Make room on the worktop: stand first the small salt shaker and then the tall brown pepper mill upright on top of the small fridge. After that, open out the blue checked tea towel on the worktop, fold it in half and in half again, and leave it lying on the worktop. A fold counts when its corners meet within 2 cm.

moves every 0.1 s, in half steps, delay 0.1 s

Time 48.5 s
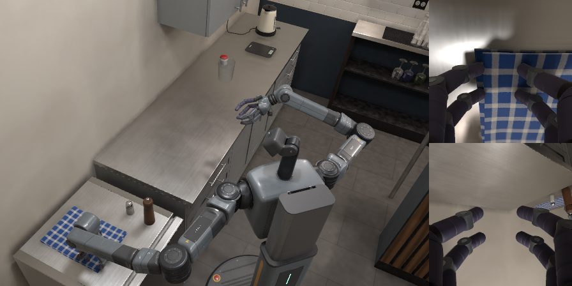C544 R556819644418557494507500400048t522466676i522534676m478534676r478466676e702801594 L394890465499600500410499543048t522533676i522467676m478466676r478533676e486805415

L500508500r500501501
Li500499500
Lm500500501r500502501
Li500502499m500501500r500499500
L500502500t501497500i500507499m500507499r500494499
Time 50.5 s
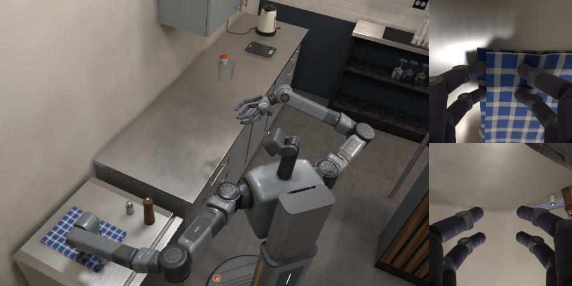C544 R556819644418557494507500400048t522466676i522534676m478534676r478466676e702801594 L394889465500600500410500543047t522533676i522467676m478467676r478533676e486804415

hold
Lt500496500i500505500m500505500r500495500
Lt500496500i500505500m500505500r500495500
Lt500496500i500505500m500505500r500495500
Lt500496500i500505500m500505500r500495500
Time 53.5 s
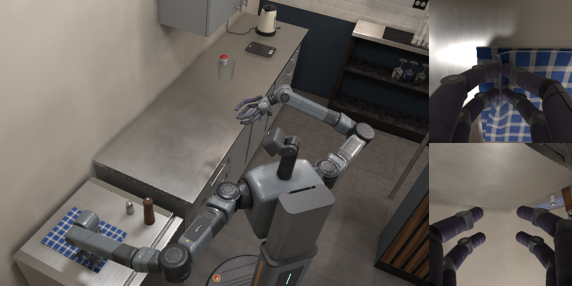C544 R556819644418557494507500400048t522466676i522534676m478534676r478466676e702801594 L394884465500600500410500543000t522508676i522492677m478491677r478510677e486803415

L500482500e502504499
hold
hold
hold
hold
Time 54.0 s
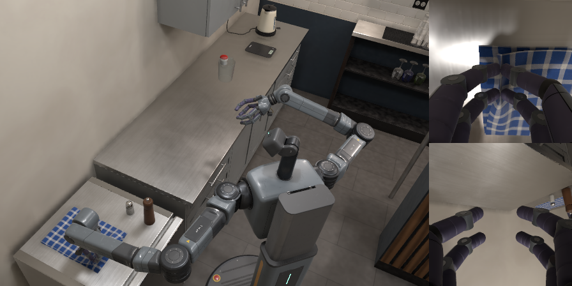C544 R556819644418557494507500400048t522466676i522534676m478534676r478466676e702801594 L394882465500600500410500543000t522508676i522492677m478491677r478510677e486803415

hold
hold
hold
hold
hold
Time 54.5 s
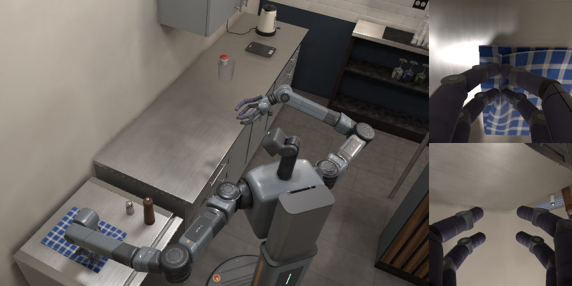C544 R556819644418557494507500400048t522466676i522534676m478534676r478466676e702801594 L394882465500600500410500543000t522507676i522492677m478491677r478510677e486803415

L500472500500506506500
L501440502500512513500
L503414501500518519500e537490479
Re502504499 L501398504501522523500e540488480
L499392504500524525500e542490479
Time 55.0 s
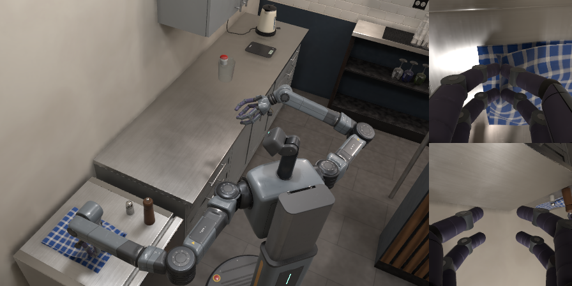C544 R556818644418557494507500400048t522466676i522534676m478534676r478466676e702801594 L393865466486599501417488554000t521507675i522492677m478491677r478510677e494800411

L501392504498524526500e540494482
L499394504498522526500t501473484e535488486
L501402504498522526500e537496485
L499412504497520528500e531522487
L499426503496516527500e515558495
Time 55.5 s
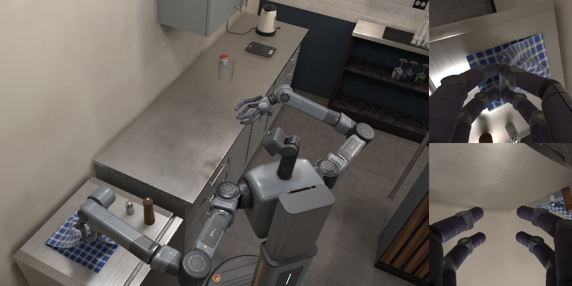C544 R556818644418557494507500400048t522466676i522534676m478534676r478466676e702801595 L393837467462592505436470570000t521506675i522492677m478491677r478510677e504800407

L499430503496514527500e504588501
L499426503498514530500e499594509
L501424502497512533500e493592517
L503426503495512534500e493582522
L503430503493512534500e491574524
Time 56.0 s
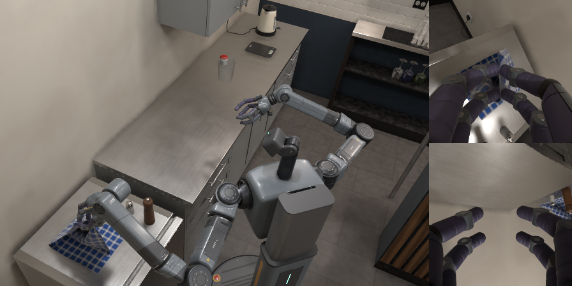C544 R556818644418557494507500400048t522466676i522534676m478534676r478466676e702801595 L392816468438578508456456579000t521506675i522492677m478491677r478510677e503824410

L501432504495512534500e490568527
L499448503496510527500e493548522
L498476501e497522510
L500494500
hold
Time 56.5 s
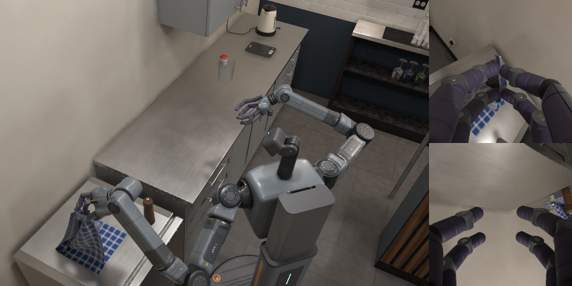C544 R556819644418557494507500400048t522466676i522534676m478534676r478466676e702801595 L392805468425565511470452582000t521506675i522492677m478491677r478510677e502835414

hold
hold
hold
hold
hold
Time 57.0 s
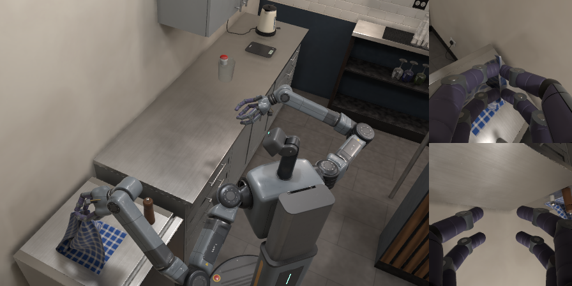C544 R556819644418557494507500400048t522466676i522534676m478534676r478466676e702801595 L392805468425565511470452582000t521506675i522492677m478491677r478510677e502835414

hold
hold
hold
hold
hold
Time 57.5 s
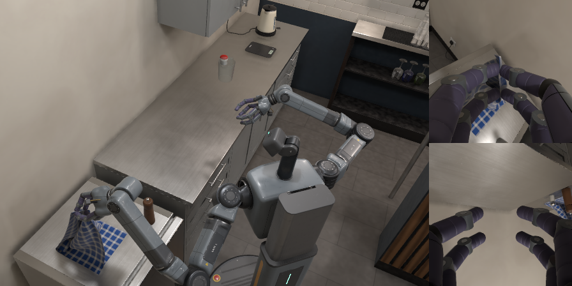C544 R556819644418557494507500400048t522466676i522534676m478534676r478466676e702801595 L392805468425565511470452582000t521506675i522492677m478491677r478510677e502835414

hold
L501468502497506516500e499520509
L499436504496510531500e493540522
L498420507495512535500e471554540
L495412510495512535500e451556555
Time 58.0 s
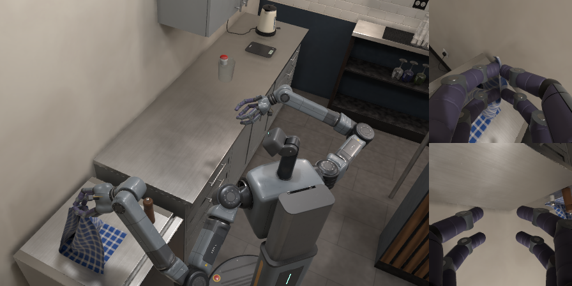C544 R556819644418557494507500400048t522466676i522534676m478534676r478466676e702801595 L391793469415551514484450585000t520506675i522492677m478491677r478510677e499842418

L489404512495510534500e451526542
L486400515496508531500e460494520
L487398517497506528500e461476509
L488396519496504527500e455468511
L487396524498502524500i500544470e451460513
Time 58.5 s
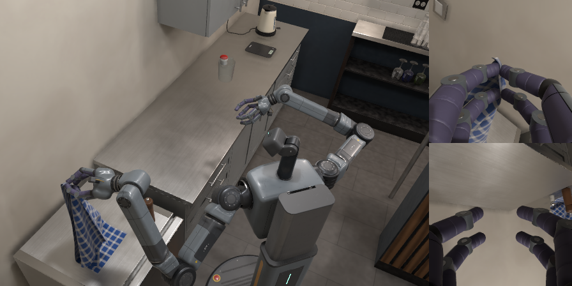C544 R556819644418557494507500400048t522466676i522534676m478534676r478466676e702801595 L387765474406527519504452587000t520506675i522491678m478492677r478510677e486840425

L483398525499502522500
L481400525500502519500
L483398525500502517500
L483398525498500518500
L481398525498500520500e452448531
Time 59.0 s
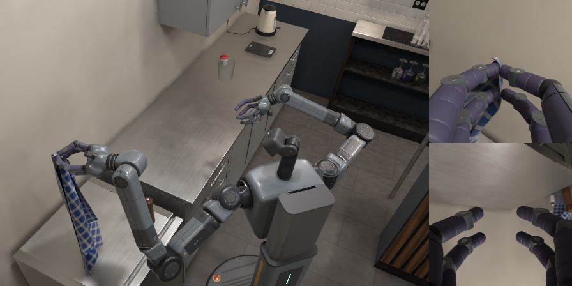C544 R556819644418557494507500400048t522466676i522534676m478534676r478466676e702801595 L382736480403512521513454588000t520506674i522491678m478492677r478510677e472825430

L481398525500500519500e452452538
L481398525500502519500e455450541
L483400529498502518500e456450545
L486400532498500518500
L489404542498502518500
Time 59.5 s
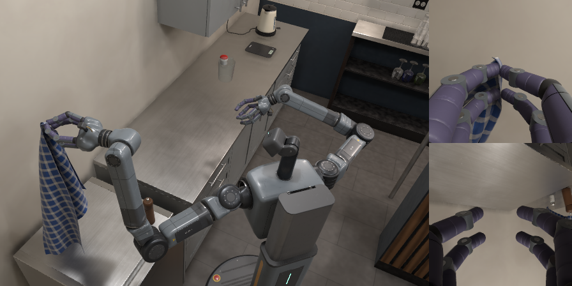C544 R556819644418557494507500400048t522466676i522534676m478534676r478466676e702802595 L377708488403497522522458588000t520505674i522491678m478492677r478510677e459810442

L490406552498504518500
L491414560497504516500
L495424572496506514500
L503436583493508511500
L509450592493508509500
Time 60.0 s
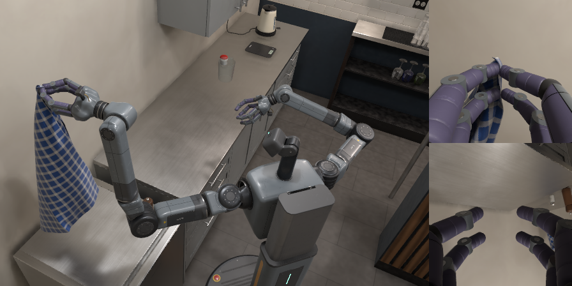C544 R556819644418557494507500400048t522466676i522534676m478534676r478466676e702802595 L375685507405487529532465588000t520505674i522491678m478492677r478510677e450796460

L513464599492510507500
L516478602491512503500e494470538
L521488603490512501500
L526492599492512501500
L531502602490514501500
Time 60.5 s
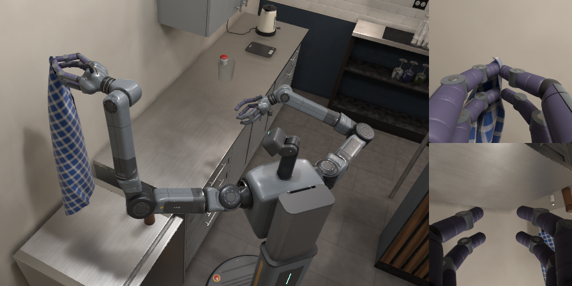C544 R556819644418557494507500400048t522466676i522534676m478534676r478466676e702801595 L381679538410488541543473586000t520505674i522491678m478492677r478510677e448787473

L538506599490514501500
L544510597491516499500
L551514592491516499500
L557520584491516499500
L562524580490518497500
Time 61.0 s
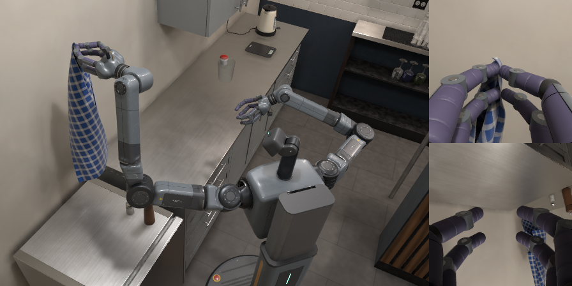C544 R556819644418557494507500400048t522466676i522534676m478534676r478466676e702801595 L393683562415492553553480582000t520505674i522491678m478492677r478510677e447784481

L565528577490518497500
L568532574490518497500
L569536571492518496500
L568538569494518494500
L568540569496516493500e500496513
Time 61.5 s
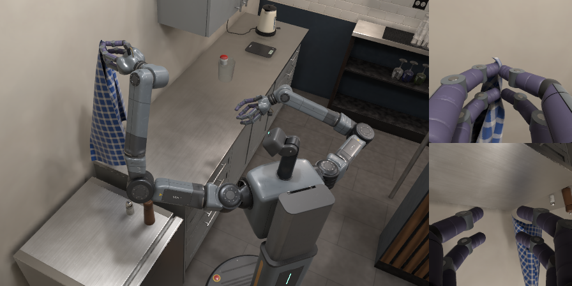C544 R556819644418557494507500400048t522466676i522534676m478534676r478466676e702801595 L412693582425500566565483574000t520505674i522491678m478492677r478510677e447784486

L567542570497516492500
L566544568501516489500
L566548568502516489500
L564550569502516489500
L563552567504514486500
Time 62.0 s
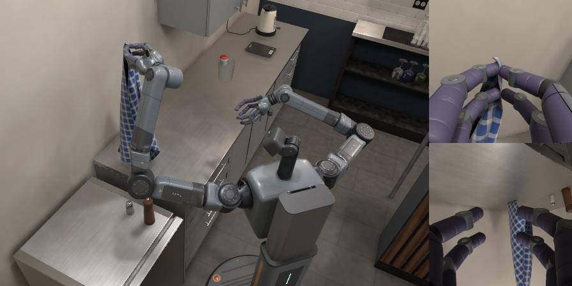C544 R556819644418557494507500400048t522466676i522534676m478534676r478466676e702801595 L430706602435506576573476564000t520505674i522491678m478492677r478510677e446785490

L561554566507514483500
L561554568507514485500
L561554568507512485500
L561552568506512485500
L564552569506512485500e503498528
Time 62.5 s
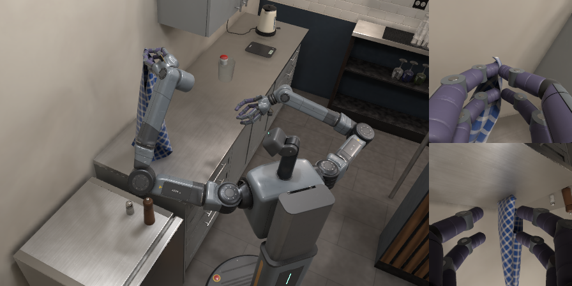C544 R556819644418557494507500400048t522466676i522534676m478534676r478466676e702801595 L448721621446510583575462553000t520504674i522491678m478492677r478510677e446787497

L564550569506510485500e504502535
L563548567506508485500e505500540
L565548571504508486500e507500546
L565546571504508486500e510504554
L565548571504508486500e513504557
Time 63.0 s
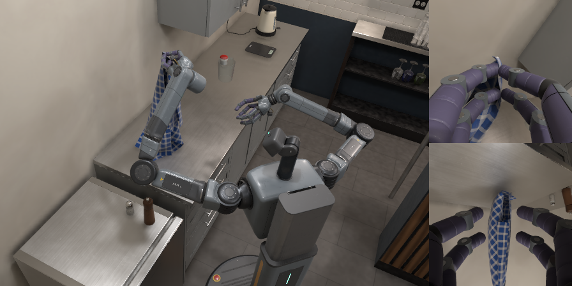C544 R556819644418557494507500400048t522466676i522534676m478534676r478466676e702801595 L467736643455513588572448545000t521504674i522491678m478492677r478510677e448787509

L567546570502506487500
L567544570502506489500
L567544570502506489500
L564542569502506487500
L551534556502504489500
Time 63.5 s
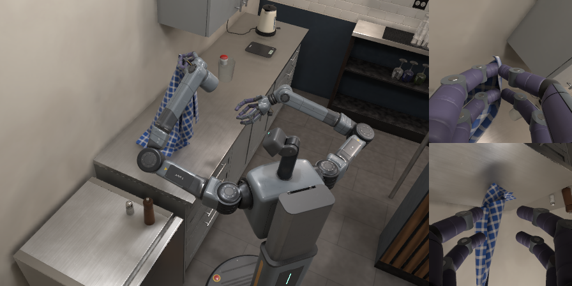C544 R556819644418557494507500400048t522466676i522534676m478534676r478466676e702802595 L484747660460517590568439541000t521504674i522491678m478492677r478510677e454788526

L537524540502504493500
L519512519
hold
L499498498
hold
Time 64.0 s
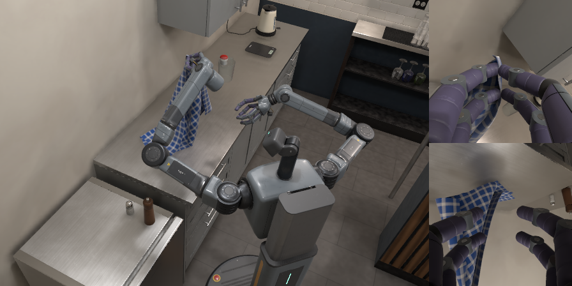C544 R556819644418557494507500400048t522466676i522534676m478534676r478466676e702802595 L489751666462517591567437540000t521504674i522491678m478492677r478510677e456789531

hold
hold
hold
hold
hold
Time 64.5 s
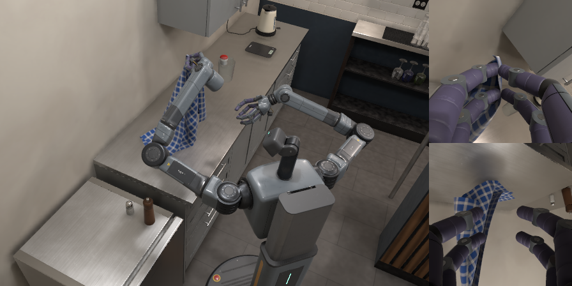C544 R556819644418557494507500400048t522466676i522534676m478534676r478466676e702802595 L489751666463517591567437540000t521504674i522491678m478492677r478510677e456789531

hold
hold
hold
hold
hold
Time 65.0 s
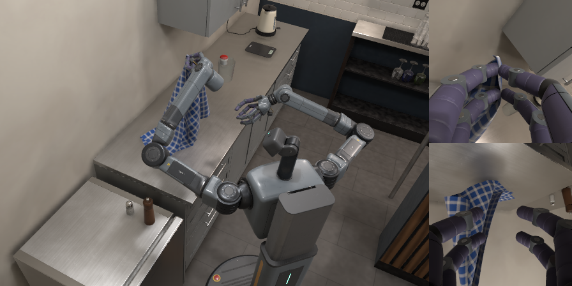C544 R556819644418557494507500400048t522466676i522534676m478534676r478466676e702802595 L489751666463517591567437540000t521504674i522491678m478492677r478510677e456789531

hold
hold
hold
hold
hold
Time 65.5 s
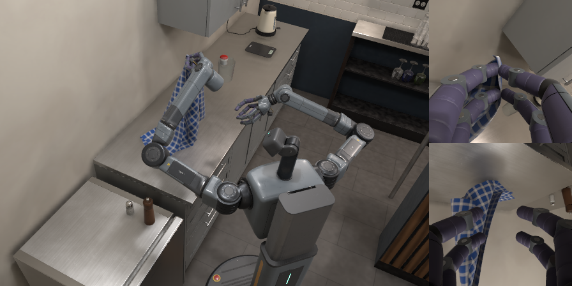C544 R556819644418557494507500400048t522466676i522534676m478534676r478466676e702802595 L489751666463517591567437540000t521504674i522491678m478492677r478510677e456789531

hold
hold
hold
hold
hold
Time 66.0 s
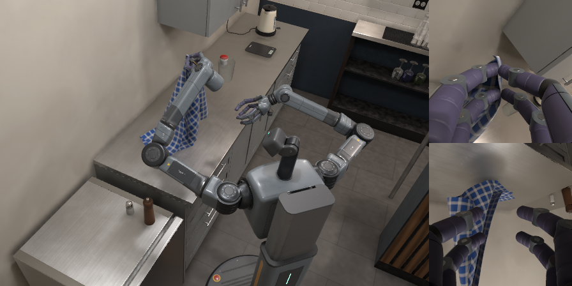C544 R556819644418557494507500400048t522466676i522534676m478534676r478466676e702802595 L489751666463517591567437540000t521504674i522491678m478492677r478510677e456789531

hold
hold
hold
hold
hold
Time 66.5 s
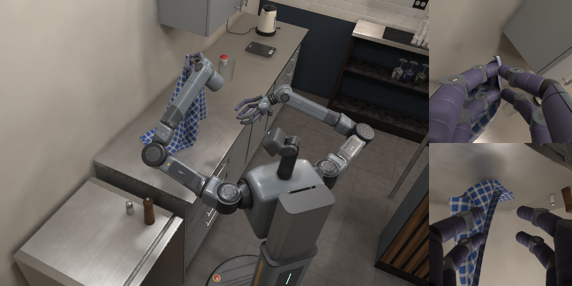C544 R556819644418557494507500400048t522466676i522534676m478534676r478466676e702802595 L489751666463517591567437540000t521504674i522491678m478492677r478510677e456789531

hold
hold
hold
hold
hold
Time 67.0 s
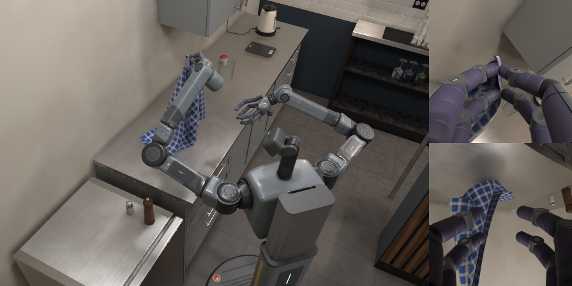C544 R556819644418557494507500400048t522466676i522534676m478534676r478466676e702802595 L489751666463517591567437540000t521504674i522491678m478492677r478510677e456789531

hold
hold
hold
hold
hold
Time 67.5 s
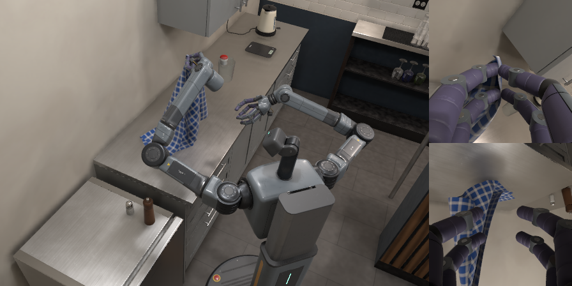C544 R556819644418557494507500400048t522466676i522534676m478534676r478466676e702802595 L489751666463517591567437540000t521504674i522491678m478492677r478510677e456789531

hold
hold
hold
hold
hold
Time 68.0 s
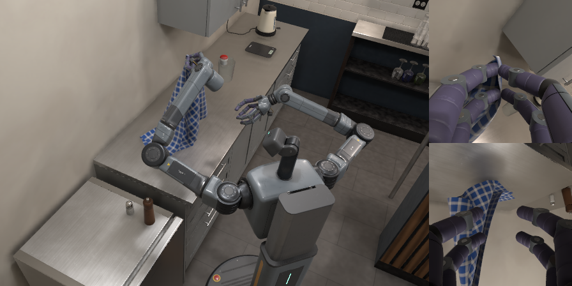C544 R556819644418557494507500400048t522466676i522534676m478534676r478466676e702802595 L489751666463517591567437540000t521504674i522491678m478492677r478510677e456789531

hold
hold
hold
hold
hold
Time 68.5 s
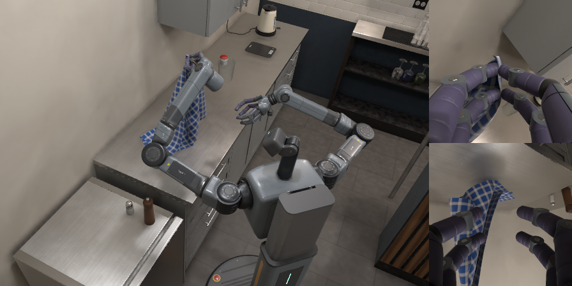C544 R556819644418557494507500400048t522466676i522534676m478534676r478466676e702802595 L489751666463517591567437540000t521504674i522491678m478492677r478510677e456789531

R500508506500508500500 L506504506502496499500
R498518513501516502500 L512506515502492499500
R499522515501518502500 L516508522500490500500
R500524517501520502500 L519508523500490500500
R498524518501522502500 L519508523500488500500
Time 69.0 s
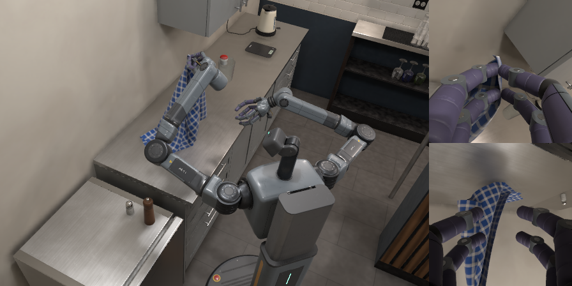C544 R555823648418557505494500400049t522466676i522534676m478534676r478466676e703802593 L492753670457517588564437544000t521504674i522491678m478492677r478510677e460788537

R498524518501522502500 L516508522500488500500
R497524516501522502500 L514508523500490500500
R497524516501522502500 L516510522500490500500
R498522518503522501500 L516508522500488500500
R498524518503520501500e500502500 L516508522500490500500
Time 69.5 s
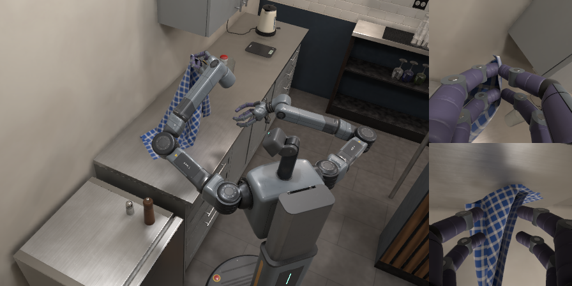C544 R555830653420556522474500403049t522466676i522534676m478534676r478466676e705804592 L496755676447517583559437550000t521505674i522491678m478492677r478510677e467785546

R498524518501520502500e500502500 L516508522500490500500e527476522
R497524516501522502500 L516510522500488500500e530464519
R497524516501522502500 L516508522500488500500e532468521
R497524516501522502500 L518508521500490500500e533476522
R498524518501522504500 L516508522500490500500e534472520
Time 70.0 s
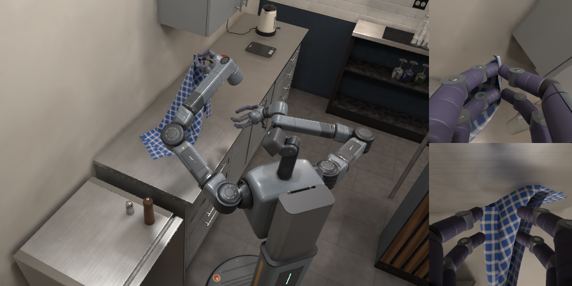C544 R554836659425555538455500411049t522466676i522534676m478534676r478466676e704806593 L500758683439517577553437556000t521505674i522491678m478492677r478510677e476778552

R498526518501520502500 L514508523500490500500e536468517
R497522516503518501500 L515506520500490500500e536474517
R498516513503516501500 L513506514500492500500e531480515
R498510507501510502500 L507504508
hold
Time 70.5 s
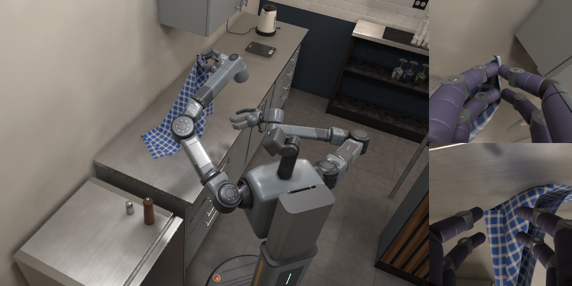C544 R554842663431553549442500418049t522466676i522534676m478534676r478466676e701811595 L503760687433517573549437560000t521505674i522491678m478492677r478510677e484772556

hold
hold
hold
hold
hold
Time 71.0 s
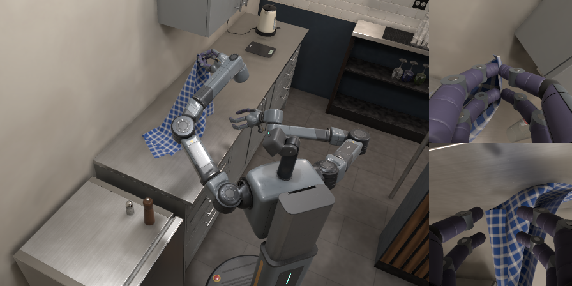C544 R554842663431553549442500419049t522466676i522534676m478534676r478466676e701811594 L503759687434517573549437560000t521505674i522491678m478492677r478510677e484772556

hold
hold
hold
hold
hold
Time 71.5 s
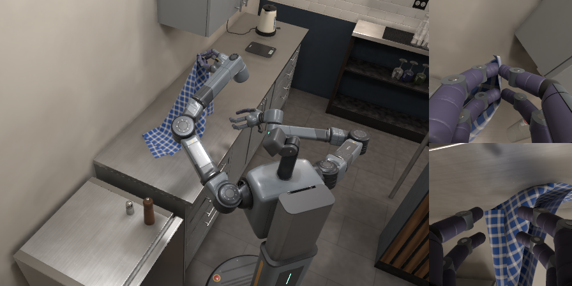C544 R554842663431553549442500419049t522466676i522534676m478534676r478466676e701811594 L503759687434517573549437560000t521505674i522491678m478492677r478510677e484772556

hold
hold
hold
hold
hold
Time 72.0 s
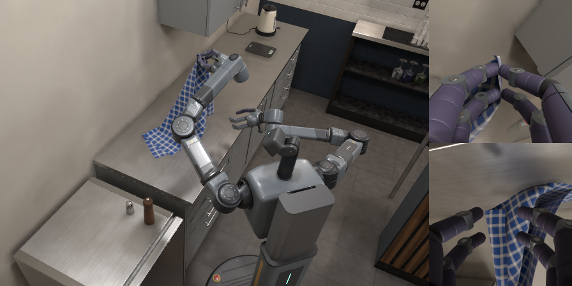C544 R554842663431553549442500419049t522466676i522534676m478534676r478466676e701811594 L503760687434517573549437560000t521505674i522491678m478492677r478510677e484772556

hold
hold
hold
L502498499495498504500
L502498499489496510500e517478500
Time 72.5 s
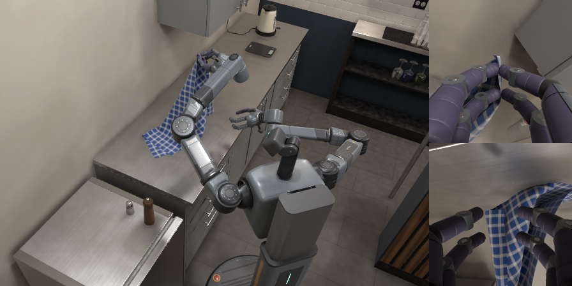C544 R553842663431553549442500419049t522466676i522534676m478534676r478466676e701811594 L503759687433518572550438561000t521505674i522491678m478492677r478510677e484772557

L503496501482496517500e525462500
L503492501479496520500e532458500
L502492499477494520500e534460501
L500494500476494521500e534472505
L500494500477494520500
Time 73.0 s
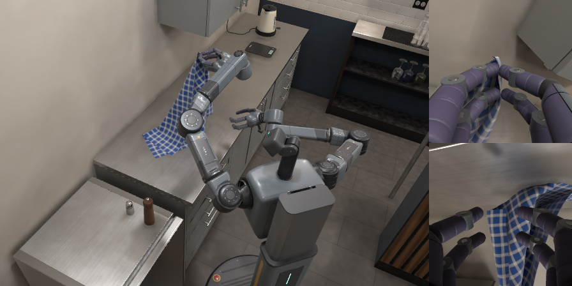C544 R554842663431553549442500419049t522466676i522534676m478534676r478466676e701811594 L503758687426518565556461573000t520505674i522491678m478492677r478510677e492762557

L500498500477494520500
L500496500482496517500
L502496499487496511500
hold
L500498500499500503500
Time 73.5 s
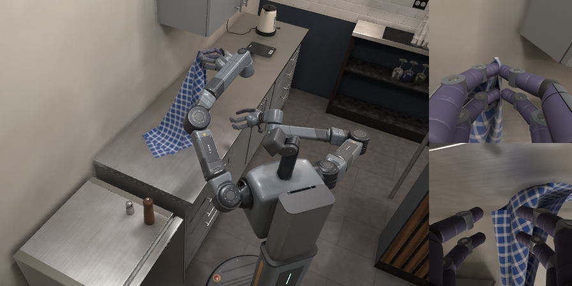C544 R554842663431553549442500419049t522466676i522534676m478534676r478466676e701811595 L503757687422518560556479580000t520505674i522491678m478492677r478510677e498760559

L498500501
hold
hold
hold
hold
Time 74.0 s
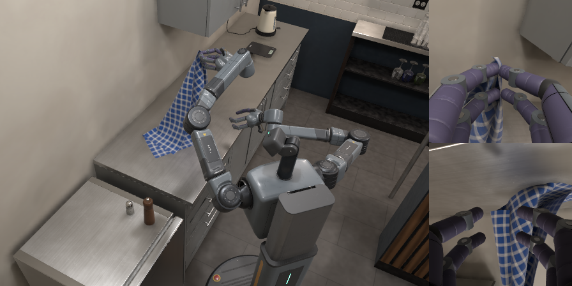C544 R554842663431553549442500419049t522466676i522534676m478534676r478466676e701811594 L503757687422517560557480580000t520505674i522491678m478492677r478510677e498760559

hold
hold
hold
hold
hold
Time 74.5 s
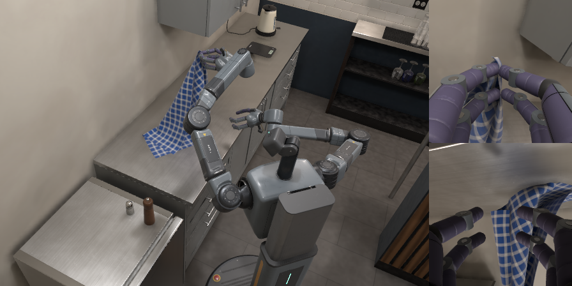C544 R554842663431553549442500419049t522466676i522534676m478534676r478466676e701811594 L503758687422517560557479580000t520505674i522491678m478492677r478510677e498760559

hold
hold
hold
hold
hold
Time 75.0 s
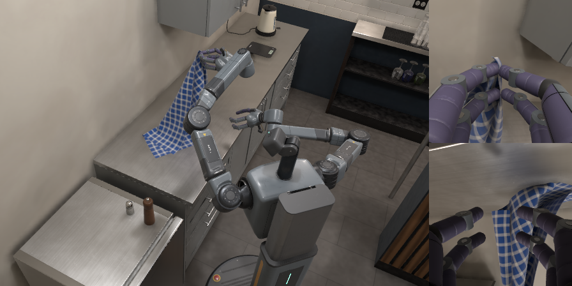C544 R554842663431553549442500419049t522466676i522534676m478534676r478466676e701811594 L503758687422517560557479580000t520505674i522491678m478492677r478510677e498760559

R497504499500508500500t500503500i500497500m500497500r500504500 L510500499506502494500
R492508496500516500500t500506499i500490498m500490498r500510498 L519500500511506488500
R488510496500520500500t500502500i500497500m500497500r500503500 L525500500514508485500
R488512496500522500500t500508498i500489497m500489497r500511497 L527500499518508483500
R489512498500522500500t500499501i500503501m500503501r500498501 L527502499517508481500
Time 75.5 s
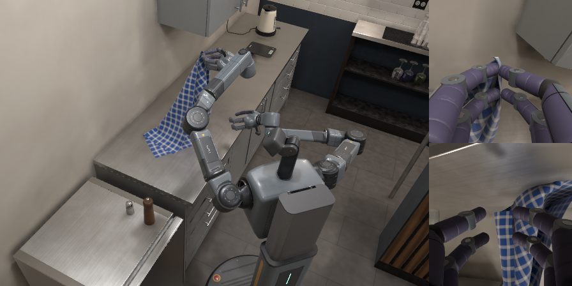C544 R552844663439553558431500428037t522471675i522527675m478527675r478473675e697814597 L508758688427519566557465574000t520505674i522491678m478492677r478510677e495761558

R488512496500522500500r500497501 L527500499517508481500
R488510496502524499500 L527500499517508481500
R490512495502524499500 L529502498518508483500
R490512497500522500500 L527502499518508483500
R489512498500522500500 L528502501517508481500
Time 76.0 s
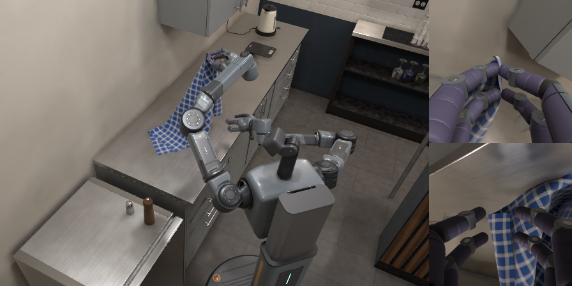C544 R549847662452553570417500444042t522469676i522530676m478531676r478470676e688819603 L516758688436519574555444562000t521505674i522491678m478492677r478510677e492764558

R489512498500522500500 L528500501517508481500
R488512496500522500500 L527502499517508481500
R489510498500520500500e458508519 L525502498516506484500
R490508497502518499500e463502517 L519502500513506487500
R496504499e475504508 L513500500
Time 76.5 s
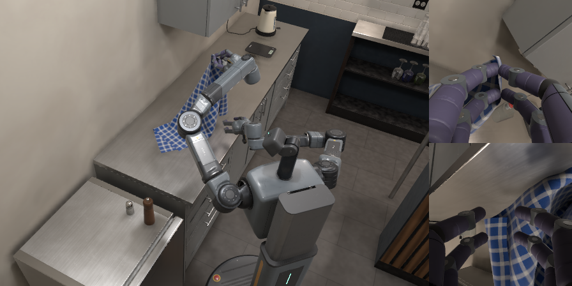C544 R547850662467553578408500461042t522469676i522531676m478531676r478470676e676822608 L523759688444518581548428549000t521505674i522491678m478492677r478510677e490766557

hold
L502498499
hold
hold
hold
